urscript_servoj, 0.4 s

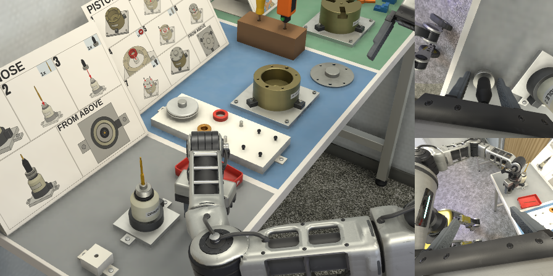R joints 76 47 -28 131 -61 86 -2, 276 -78 1197, 3 74 -67, 100 2 6, 110. L joints 74 44 -84 90 -102 85 158, 483 221 866, 0 0 -100, 93 37 0, 56. Torso joints 411. Camera -112 851 1815, 53 -56 -64, -73 -68 -1
servoj([1.3261, 0.8182, -0.4928, 2.2837, -1.0645, 1.5025, -0.0377]) # right
rq_move(0) # right
servoj([1.2874, 0.7643, -1.4577, 1.5719, -1.7763, 1.4891, 2.7520]) # left
rq_move(125) # left
set_torso([0.411])

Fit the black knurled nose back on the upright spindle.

servoj([1.2894, 0.7649, -1.4567, 1.5735, -1.7750, 1.4919, 2.7528]) # left
rq_move(185) # left
